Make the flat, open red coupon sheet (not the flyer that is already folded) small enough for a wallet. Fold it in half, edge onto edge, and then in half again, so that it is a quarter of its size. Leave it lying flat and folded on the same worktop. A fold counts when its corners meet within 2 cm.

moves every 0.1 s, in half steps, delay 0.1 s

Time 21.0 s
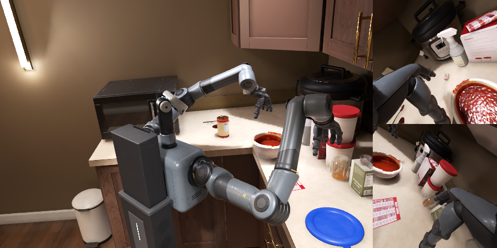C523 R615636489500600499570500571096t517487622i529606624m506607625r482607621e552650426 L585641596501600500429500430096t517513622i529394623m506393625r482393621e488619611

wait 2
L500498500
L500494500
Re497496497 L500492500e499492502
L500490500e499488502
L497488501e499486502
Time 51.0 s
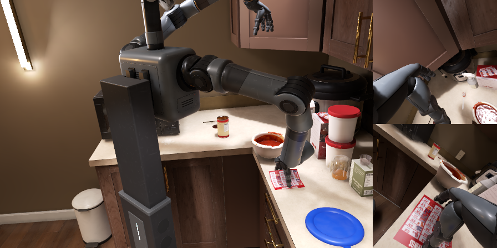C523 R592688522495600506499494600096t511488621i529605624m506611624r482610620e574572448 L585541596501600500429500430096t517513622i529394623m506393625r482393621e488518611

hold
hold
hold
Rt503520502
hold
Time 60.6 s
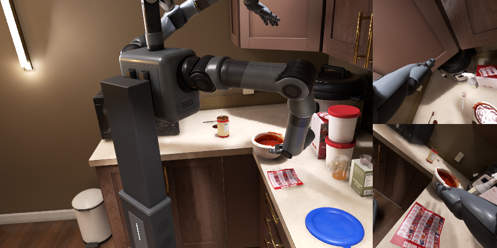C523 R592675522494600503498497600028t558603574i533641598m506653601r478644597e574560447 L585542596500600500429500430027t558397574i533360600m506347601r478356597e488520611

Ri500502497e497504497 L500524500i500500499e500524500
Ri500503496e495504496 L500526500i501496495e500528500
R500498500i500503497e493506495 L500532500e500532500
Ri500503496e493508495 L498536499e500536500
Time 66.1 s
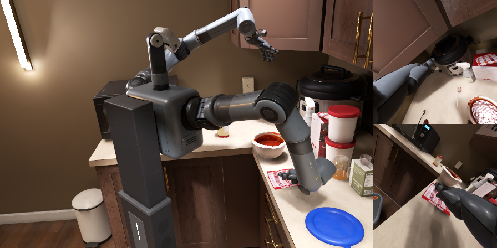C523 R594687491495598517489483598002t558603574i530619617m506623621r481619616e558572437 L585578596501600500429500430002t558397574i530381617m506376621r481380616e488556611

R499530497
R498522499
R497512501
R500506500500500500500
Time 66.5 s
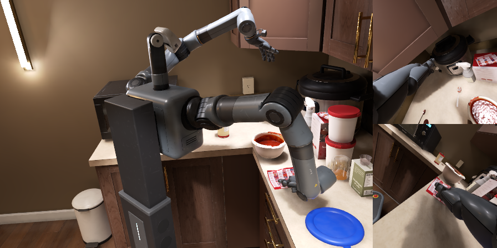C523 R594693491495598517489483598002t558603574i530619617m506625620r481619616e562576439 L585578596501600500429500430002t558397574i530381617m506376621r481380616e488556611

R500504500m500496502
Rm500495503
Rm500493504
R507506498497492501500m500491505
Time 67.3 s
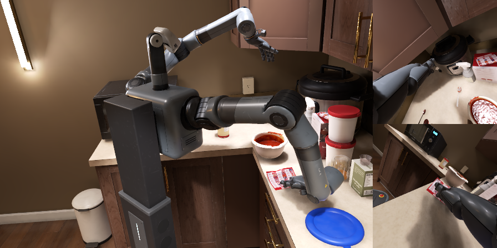C523 R597693490493598518474481595003t558603574i530619617m506625621r481619616e566579441 L585578596501600500429500430002t558397574i530381617m506376621r481380616e488556611

R531508493494468500500m500488504
R531508493494468500500
R530508495494468500500m500488504
R528508494494468498500
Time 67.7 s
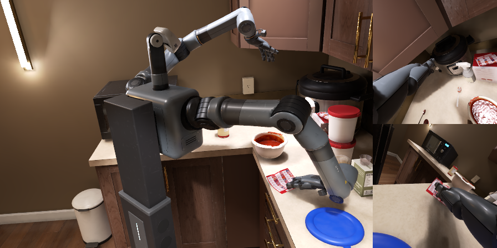C523 R603693489488598516452480586002t558603574i530619617m506623621r481619616e571585445 L585578596501600500429500430002t558397574i530381617m506376621r481380616e488556611

R527508496494468498500e526520532
R527508498494470498500m500490504
R522508498494474498500
R514508497494486498500m500492505
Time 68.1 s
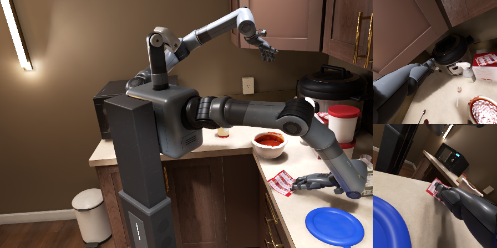C523 R609693489486598513434480572001t558603574i530619617m506623621r481619616e577590451 L585578596501600500429500430002t558397574i530381617m506376621r481380616e488556611

hold
Rm500491505
Rm500490504
R501508498494498498500m500489503
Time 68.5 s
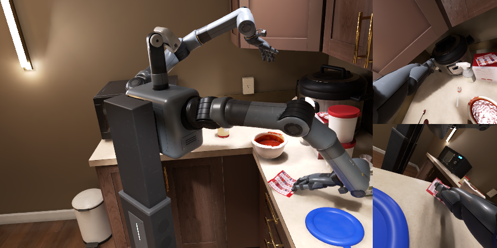C523 R610693489485598513431480570002t558603574i530619617m506625622r481619616e578591453 L585578596501600500429500430002t558397574i530381617m506376621r481380616e488556611

Rm500491502 L503504497498500499500
L508512486493502497500
Rm500491502 L511520472484502496500e500510504
Rm500491503 L513528456476504495500e502512507
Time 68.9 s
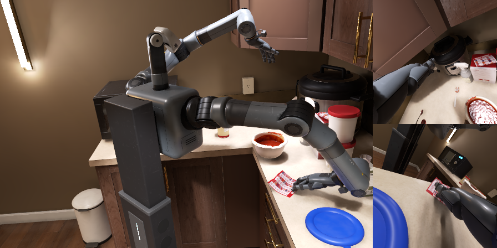C523 R610693489485598512431481569002t558603574i530619617m506624620r481619616e578591453 L586580594502600496428498430002t558397574i530381617m506376621r481380616e488557612

Rm500491504 L515536441466504493500e502518512
Rm500491505 L514542428456502491500e500524517
Rm500492506 L510544416447498492500e499530519
Rm500493506 L506540403436494494500e500534522
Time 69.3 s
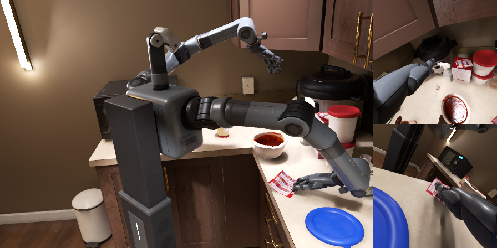C523 R610693489485598512431481570002t558603574i530619617m506624621r481619616e578591453 L589588579507595468426483434002t558397574i530381617m506376621r481380616e488561614

L502534393423492498500e500536522
Rm500493503 L497524389414486505500e497542523
Rm500494501 L493510394407478513500e497550525
Rm500498499 L493498405399472520500e494554526
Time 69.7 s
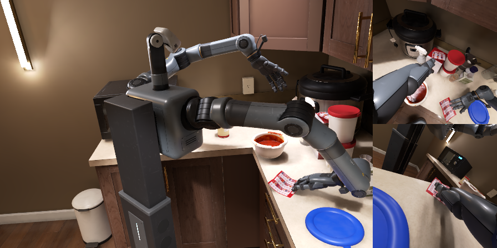C523 R610693488484598513431480569002t558603574i530619617m506625622r481619616e578592453 L588593554512562422432448448002t558397574i530381617m506376621r481380616e488568619

Rm500499499 L493486420391464530500e492558527
Rm500497499 L499480442386458543500e490556524
Rm500494501 L507480466386454554500e489558522
Rm500492503 L516490493385450566500e488562519
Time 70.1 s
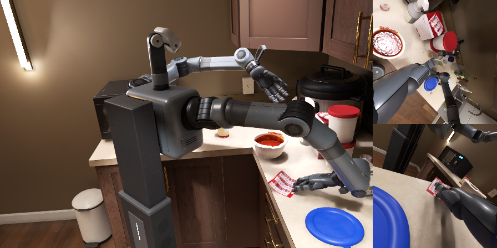C523 R610694488485598512431481570003t558603574i530619617m506626619r481619616e578592453 L588588538527501404456411487002t558397574i530381617m506376621r481380616e487580624

Rm500490506 L522506515383448578500e482560519
Rm500492506 L527530530385446590500e481556516
Rm500493506 L523560539388446598500e481556516
Rm500492506 L515590543393448602500
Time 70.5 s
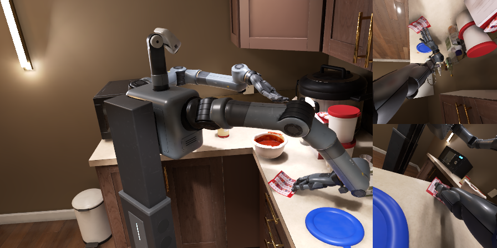C523 R610693489485598512431481570002t558603574i530619617m506625621r481620616e578592453 L595589543580462453505426567002t558397574i530381617m506376621r481380616e483592628

Rm500491505 L502622539400450605500
Rm500489504 L482638529409452606500
Rm500492502 L464648516417454605500
Rm500496500 L445648502427456602500e479540505
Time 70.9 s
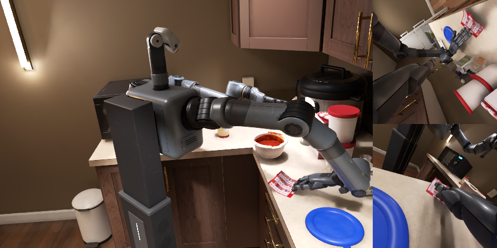C523 R610693488484598512431480569002t558603574i530619617m506625622r481620616e578592453 L595614552599512495506491599002t558397574i530381617m506376621r481380616e478604630

Rm500497499 L428642491437458598500
Rm500496500 L415630481449462591500
Rm500494502 L409612475456466584500
R500504500m500491504 L410594473464472574500
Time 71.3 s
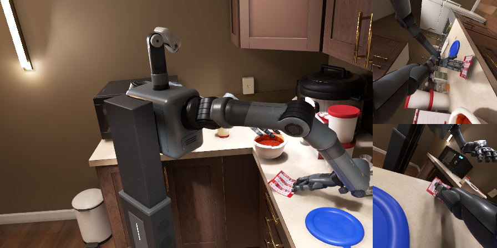C523 R610694488485598512431481569003t558603574i530619617m506626619r481620616e578592453 L576650550559581499460530587002t558397574i530381617m506376621r481380616e473613631

Rm500489506 L416574473472476564500
Rm500491506 L428556476481482553500
Rm500492506 L442540479486486540500
Rm500491506 L460526486491490529500
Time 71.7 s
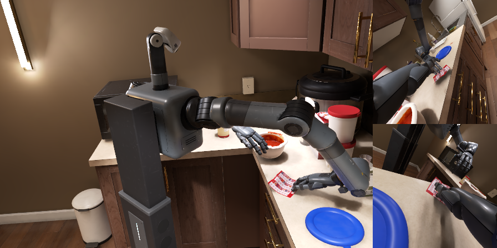C523 R610693489485598512431481569002t558603574i530619617m506624621r481620616e578591453 L557666544519597488434522572002t558397574i530381617m506376621r481380616e470617632

Rm500490505 L479514494496496516500
Rm500489504
Rm500493502
Rm500496500 L502500501
Rm500498499 L503500499
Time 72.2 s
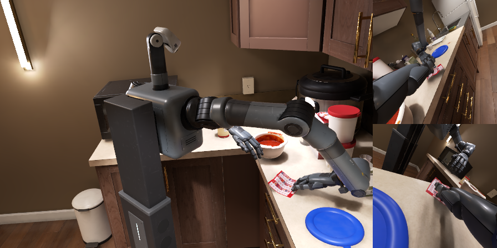C523 R610693489484598512431480569002t558603574i530619617m506624622r481620616e578592453 L552669543510598485430517569002t558397574i530381617m506376621r481380616e469618632

R501508498 L503504497498500499500
Rm500494501 L509522493496498499500
Rm500492503 L516542487493498495500
Rm500490505 L524562482489496489500
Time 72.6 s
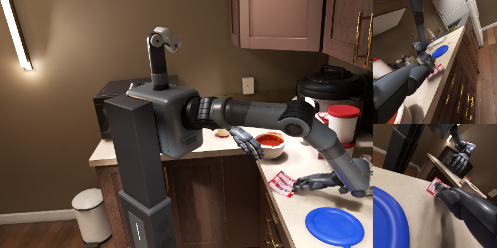C523 R610694488485598512431481569003t558603574i530619617m506626619r481620616e578592453 L553670542510598484430518569002t558397574i530381617m506376621r481380616e469620631

Rm500491506 L530574478488494487500
Rm500493506 L529572475489496489500
Rm500493506 L527560476490498492500
Rm500492505 L525548480494498493500
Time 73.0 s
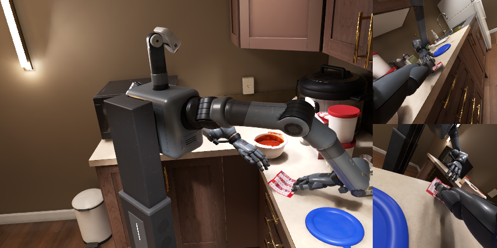C523 R610693489485598512431481569002t558603574i530619617m506625620r481620616e578591453 L558684538517596477429528565002t558397574i530381617m506376621r481380616e468634623

Rm500490504 L520538482496498494500
Rm500491503 L513528488
Rm500495501 L509520495
Rm500496500 L505512498
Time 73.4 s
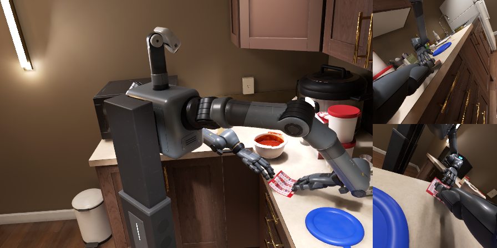C523 R610693489484598512431480569002t558603574i530619617m506625622r481620616e578592453 L564694533522594473430534563002t558397574i530381617m506376621r481380616e469641617

Rm500497499
Rm500495500
Rm500492503
Rm500490505 L503500499
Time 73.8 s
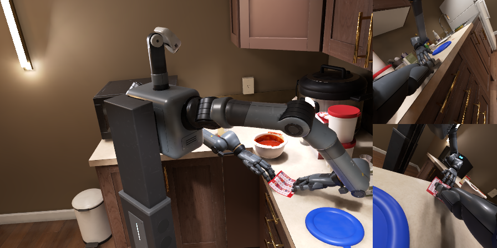C523 R610694489485598512431481569003t558603574i530619617m506626618r481620616e578592453 L564695533522594473430534563002t558397574i530381617m506376621r481380616e469642616

Rm500490506 L511500489
Rm500493506 L521498480
Rm500493506 L522488477
Rm500492506 L521480478502500501500
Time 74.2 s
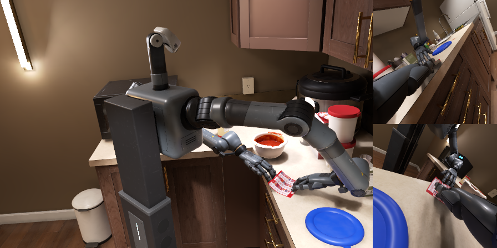C523 R610693489485598512431481569002t558603574i530619617m506625620r481620616e578591453 L565695531522594473430534563002t558397574i530381617m506376621r481380616e471642614

Rm500490505 L519472480503500503500
Rm500490503 L520468482506500507500
Rm500496500 L523470481508502507500
Rm500499498 L526476478510502508500
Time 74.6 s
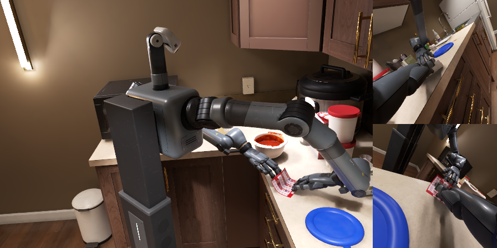C523 R610693488485598512431480569003t558603574i530619617m506625622r481620616e578592453 L570690527520595475429532563002t558397574i530381617m506376621r481380616e478640612

L527486476509500510500
Rm500496500 L521492478507500509500
Rm500492503 L513496490505500504500
Rm500489505 L503498497
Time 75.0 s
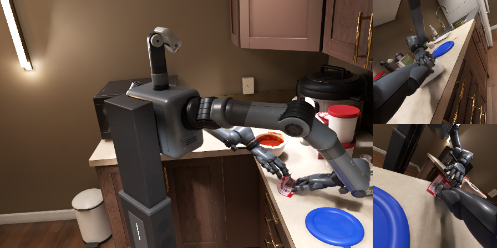C523 R610694488485598512431481569004t558603574i530619617m506627618r481620616e578592453 L575686521512598482428521566002t558397574i530381617m506376621r481380616e487634608

Rm500494504
Rm500492505 L500500500
Rm500492506
hold
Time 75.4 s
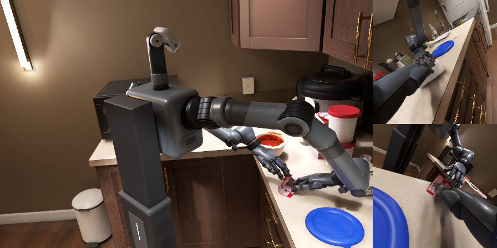C523 R610694489485598512431481570003t558603574i530619617m506625620r481620616e578591453 L576686521512598482428521566002t558397574i530381617m506376621r481380616e488634607

Rm500489506
Rm500487505
L503504497501500503500
Rm500491503 L510512491503500503500
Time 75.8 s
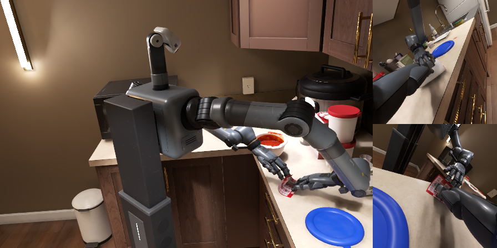C523 R610693489485598512431480569002t558603574i530619617m506625622r481620616e578591453 L576686521512598482428521566002t558397574i530381617m506376621r481380616e488634607

Rm500493501 L515518489505500504500
Rm500495500 L512520492
L506516496
Rm500492502 L502510501
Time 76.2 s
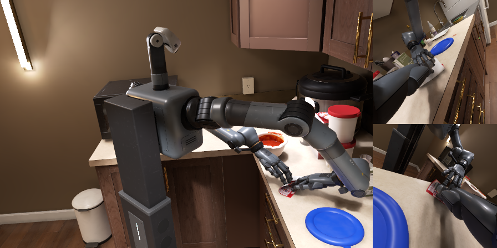C523 R610693489485598512431481569002t558603574i530619617m506625620r481620616e578592453 L577688520510598485427518566002t558397574i530381617m506376621r481380616e491633603

Rm500490505
Rm500489506
Rm500493506
Rm500493506
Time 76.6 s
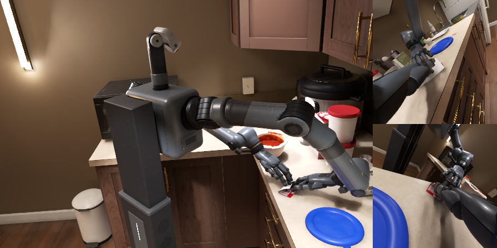C523 R610693489485598512431481569002t558603574i530619617m506624620r481620616e578591453 L578690519510598485427518566002t558397574i530381617m506376621r481380616e490634603

Rm500492505 L503500499
Rm500490504
Rm500491503
Rm500495501
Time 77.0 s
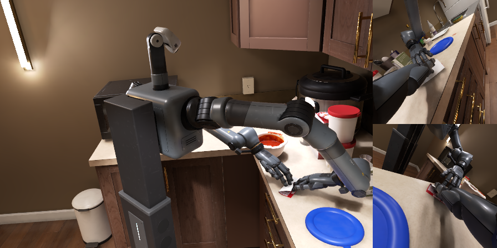C523 R610693488484598512431480569002t558603574i530619617m506625622r481620616e578592453 L578690519510598485427518566002t558397574i530381617m506376621r481380616e491634603

Rm500497500 L503502499
Rm500497499
Rm500496500
Rm500493502
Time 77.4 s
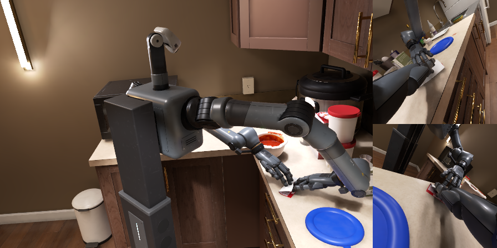C523 R610694488485598512431481569003t558603574i530619617m506626619r481620616e578592453 L578690519510598485427518566002t558397574i530381617m506376621r481380616e491634603

Rm500491505
R504500495m500490506 L500502500
R511494489m500492506 L500508500
R521492480m500491506 L500512500
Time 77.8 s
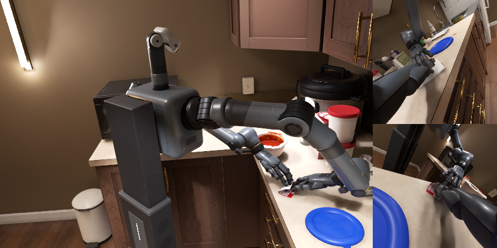C523 R610693488485598511431481569002t558603574i530619617m506625620r481620616e578591453 L578690519510598485427518566002t558397574i530381617m506376621r481380616e491634603

R531492471498500499500 L500512500
R530488469501500503500m500499500 L500510500
R525478475506502507500m500504497 L500510500
R514478486506502507500 L499508502m500501501
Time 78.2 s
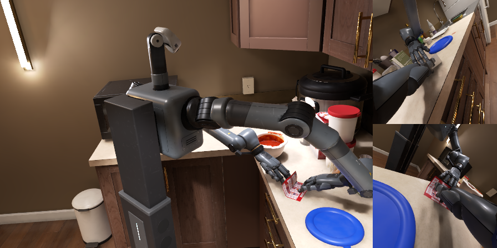C523 R615691483484598512431480569000t558603574i530619617m506618625r481620616e579593454 L578693519510598485427518566002t558397574i530381617m506376621r481380616e490635602

R507488494m500504498
Rm500502499 Lm500503502
Lm500504502
Lm500506503
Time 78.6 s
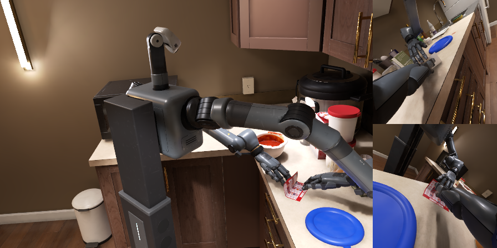C523 R617688481481597515432476569002t558603574i530619617m506623622r481620616e579594454 L578693519511598484427519566002t558397574i530381617m506375621r481380616e490635602

Lm500506503
Ri499491504m500490503r501490504 Lm500507502
Ri498486507m500488504r501487505
Rm500489503r501488504
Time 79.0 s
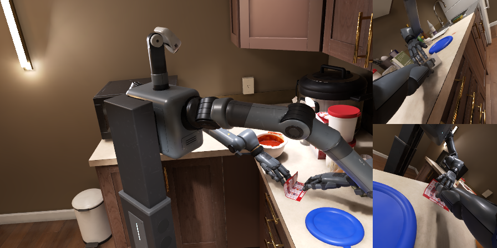C523 R617688481481597515432476569000t558603574i530617619m506621622r481617617e579594454 L578693519511598484428519566002t558397574i530381617m506376621r481380616e490635602

Ri499492503m500492501r501492501
Lm500505502
Rr500498500 Lm500504503
hold
Lm500504503
hold
Lm500504502
